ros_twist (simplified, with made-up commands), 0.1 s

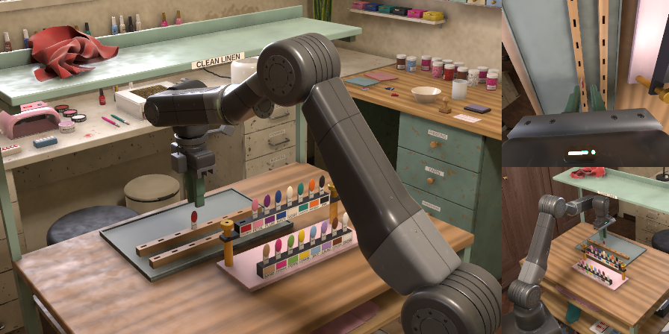R 648 239 102, 0 0 -100, -96 -28 0, 19. Base. Camera -573 523 706, 87 -29 -39, -33 -94 -3

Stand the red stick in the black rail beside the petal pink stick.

twist: {linear: {x: 0.023, y: 0.013, z: -0.031}, angular: {x: 0.00, y: 0.00, z: 0.00}}
gripper: {position: 0.019}
cmd_vel: {linear: {x: 0.000, y: 0.000}, angular: {z: 0.00}}
